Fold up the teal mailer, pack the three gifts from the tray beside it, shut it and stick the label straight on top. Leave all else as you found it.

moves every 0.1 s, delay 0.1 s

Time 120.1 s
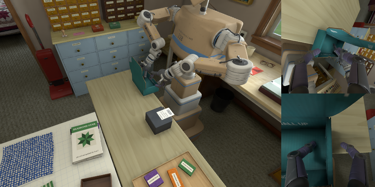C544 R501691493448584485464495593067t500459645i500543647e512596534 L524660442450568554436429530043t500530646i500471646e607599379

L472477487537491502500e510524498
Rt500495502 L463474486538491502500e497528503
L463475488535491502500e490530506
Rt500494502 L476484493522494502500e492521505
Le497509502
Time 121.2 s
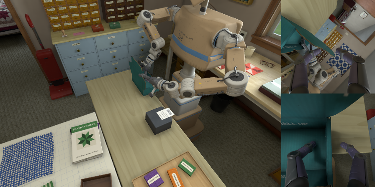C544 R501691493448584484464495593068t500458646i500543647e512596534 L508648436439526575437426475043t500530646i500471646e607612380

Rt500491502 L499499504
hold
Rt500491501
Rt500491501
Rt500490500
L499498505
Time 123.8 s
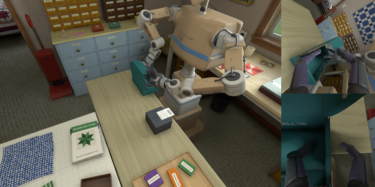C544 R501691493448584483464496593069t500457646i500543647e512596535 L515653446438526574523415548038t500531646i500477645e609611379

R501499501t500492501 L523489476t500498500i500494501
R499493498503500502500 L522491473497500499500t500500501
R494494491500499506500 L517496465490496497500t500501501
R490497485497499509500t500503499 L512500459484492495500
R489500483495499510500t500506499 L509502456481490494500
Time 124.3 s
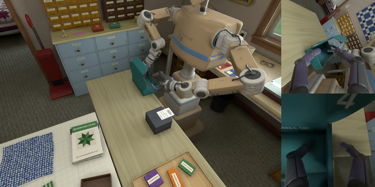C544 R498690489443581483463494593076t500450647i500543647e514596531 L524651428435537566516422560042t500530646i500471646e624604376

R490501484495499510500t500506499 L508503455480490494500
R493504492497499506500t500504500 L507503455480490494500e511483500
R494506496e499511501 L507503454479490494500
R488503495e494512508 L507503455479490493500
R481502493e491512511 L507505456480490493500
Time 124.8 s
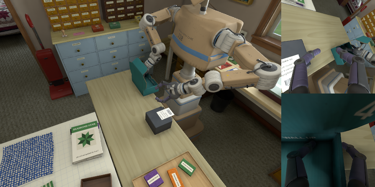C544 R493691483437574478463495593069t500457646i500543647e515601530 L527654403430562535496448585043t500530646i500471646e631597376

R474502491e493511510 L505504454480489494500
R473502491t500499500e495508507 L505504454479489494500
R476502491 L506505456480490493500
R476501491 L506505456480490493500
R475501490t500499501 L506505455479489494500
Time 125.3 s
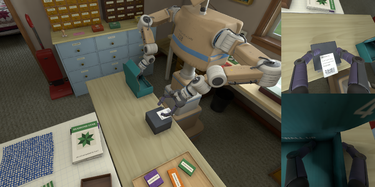C544 R480691477437574478463495593070t500457645i500543647e513604533 L530658377435576497476482595043t500530646i500471646e630594376

R475501490e502510498 L505504460481490495500e489495500
R477501491e502512499 L503502479489495497500e492494501
R479502493 Le495498500
R488502497 L500498502
L500498502500499500500
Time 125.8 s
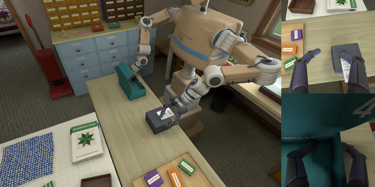C544 R469691473437574478463496593070t500456646i500543647e513606533 L532659365439576479467500594043t500530646i500471646e628592376

hold
L500499502
hold
Re499512503
Re497518507
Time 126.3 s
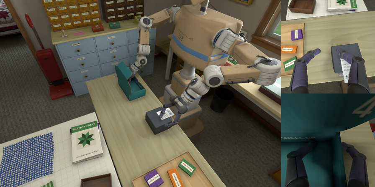C544 R469691472437574478462496593070t500457646i500543647e512608534 L532659365439576478466500594043t500530646i500471646e627592376

R500502502e497522509
Re499520507
R501502500e501517504 L504499499501497500500t500508500i500491500
R505502492501499500500e507512494 L515500494503486500500t500520500i500479500
R508502483500499500500 L525501489505476500500t500524500i500475500
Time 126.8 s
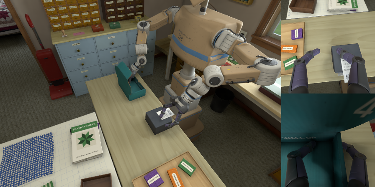C544 R469691471437574477462496592066t500460646i500543647e511616538 L534660364441577475458498591057t500538646i500464647e629593376

R511502478500498500500 L529501487505472500500i500481500
R513502478500498500500t500494501 L530501486506471499500
R513502479500497499500 L529501486506471499500
R513502479t500493501 L529501486506471499500e494492501
R512502479500497499500t500492500 L528501486505471499500
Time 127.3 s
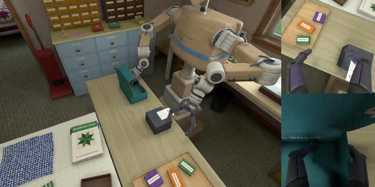C544 R474691459438574475460497591066t500460646i500543647e519617529 L550661355460581458419490558093t500555646i500445647e630592376

R513499482t500491500 L528501486505471499500
R513488495t500491500 L528501486506471499500
R515475508 L529501486506471499500
R518463518t500501500 L529503487505472499500e490494501
R520459523499498500500t500504500 L529506486506471499500e490495501
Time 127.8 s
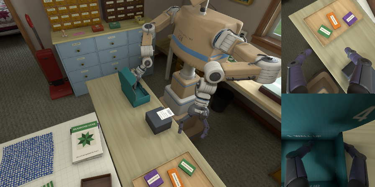C544 R481683458439575473457498590075t500452646i500543647e518612529 L565664346485586452401487508093t500555646i500445647e626589376

R512459527498491501500t500505500 L529508485506471499500e490497501
R500464532497484503500 L530511485506471499500
R488471541496476504500 L529511485505471499500
R481479546496472503500 L529511485505471499500
R474483545496471502500 L529511485505471500500
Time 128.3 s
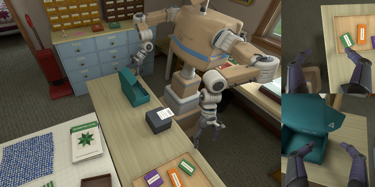C544 R480667475448570451431499573070t500456646i500543647e500604561 L581670337510592461411490455093t500555646i500445647e622590377

R467484538497473502500 L530512484505472500500
R460485530498475501500 L530512483506473500500
R456488526498477500500e503490539 L530512483506472500500
R458490524498480500500e503471515 L528511484505474499500
R462491523499482500500e502461498 L526511486504476499500
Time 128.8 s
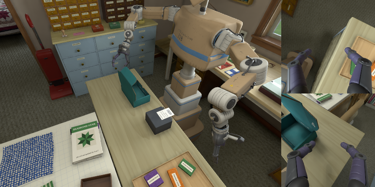C544 R461662490472567431407500538070t500457646i500543647e500598588 L596677328526595481444498417093t500555646i500445647e614595377

R473491518500488501500e501473491 L517506491502484500500
R490495509e500490493 L506499497500494500500
L503497501
hold
hold
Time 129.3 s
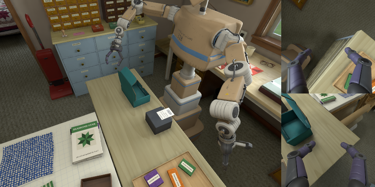C544 R454660494479567429404499528070t500457646i500543647e500590587 L600679325528595487456501410093t500555646i500445647e606599380

hold
R500499501
L502497504
hold
hold
hold
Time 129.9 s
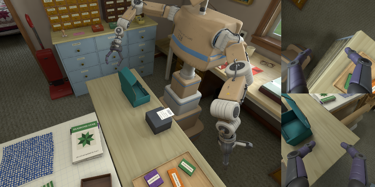C544 R454660494479567429404499528070t500457646i500543647e500590587 L601679326528595487456500410093t500555646i500445647e607599379

hold
B499504495
B498511484
B497520470
B495528457
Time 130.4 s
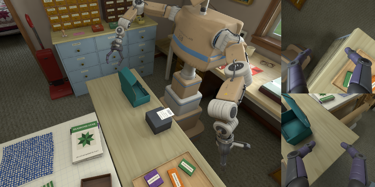C544 R455660498476567430405500532070t500457646i500543647e506590588 L594678323528595485452500412093t500555646i500445647e603599376

B494537445
B494542437
B493547430
B493549426
B493552423
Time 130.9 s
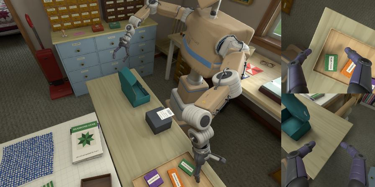C544 R467660513460567438415500553070t500457646i500543647e537590589 L561679311524595479433500426093t500555646i500445647e582599360

B493551424
B493546431
B494542437
B495536445
B495529456
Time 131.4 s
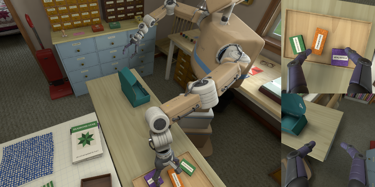C544 R482660527446567450431499573070t500457646i500543647e569590583 L523679307518595474417501445093t500555646i500445647e555599350

B496520470
B498512483
hold
hold
hold
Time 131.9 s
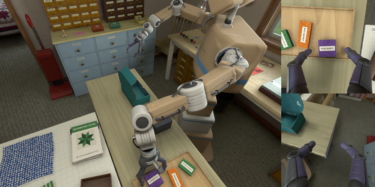C544 R486660529443567453436500577070t500457646i500543647e577590580 L514679307516595473414500450093t500555646i500445647e549599348

hold
hold
hold
hold
hold
L503506502
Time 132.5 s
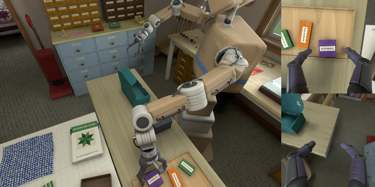C544 R486660529443567453436499577070t500457646i500543647e576590580 L515679307516595473414501450093t500555646i500445647e549599348

L504514502
L505517502
L505516502500501501500
L504513502
L502509502
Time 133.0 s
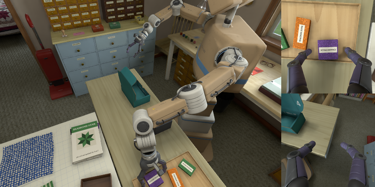C544 R486660529443567453436500577070t500457646i500543647e576590580 L515687307516595473413500450093t500555646i500445647e551603347

L502506502
L502505501
L502503501
hold
hold
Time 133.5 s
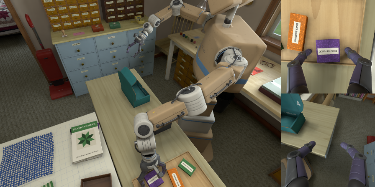C544 R486660529443567453436500577070t500457646i500543647e576590580 L515691307515595473413500450094t500555646i500445647e550605348

Lt500492500i500506500
Lt500486500i500512500
Li500512500
Li500512500
Li500511500
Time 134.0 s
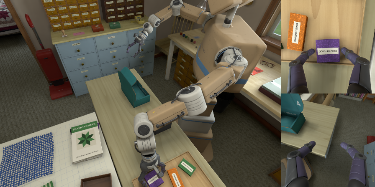C544 R486660529443567453436499577070t500457646i500543647e576590580 L515690307515595473413500450070t500543646i500456646e550605348

Lt500497500i500505500
Lt500496500i500505500
Lt500501500i500505500
Lt500498500
hold
Lt500497500
hold
hold
Li500505500
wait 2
L502491501
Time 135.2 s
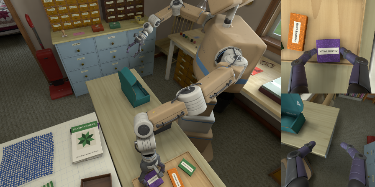C544 R486660529443567453436499577070t500457646i500543647e576590580 L515690308515595473413500450063t500541646i500461647e550605348

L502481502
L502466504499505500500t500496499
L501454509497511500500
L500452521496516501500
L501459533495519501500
